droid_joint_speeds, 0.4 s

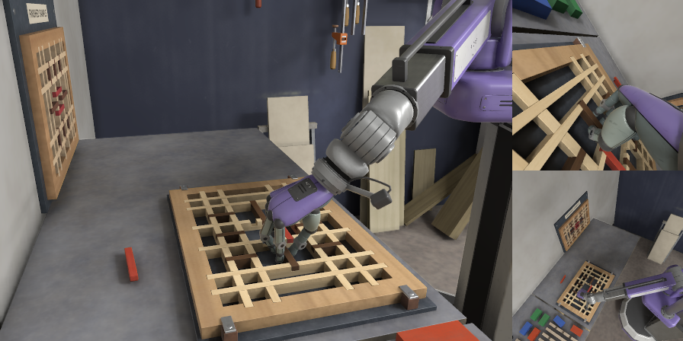R joints -55 73 128 -40 -50 47, 502 496 824, 13 -22 -97, 91 41 3, 10, tips 15 35 121, 24 61 123, 0 59 124, -8 29 64, -17 31 56. Torso joints 700. Base. Camera 519 1143 1202, 5 -94 -34, -100 -5 0

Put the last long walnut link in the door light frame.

[0.00, 0.00, -0.001, 0.00, 0.00, 0.00, 0.81, 0.000, -0.011, 0.001, -0.001, 0.012, 0.002, 0.003, 0.012, 0.000, 0.001, 0.000, 0.010, -0.001, 0.000, 0.006, 0.000, 0.000, 0.000, 0.000]
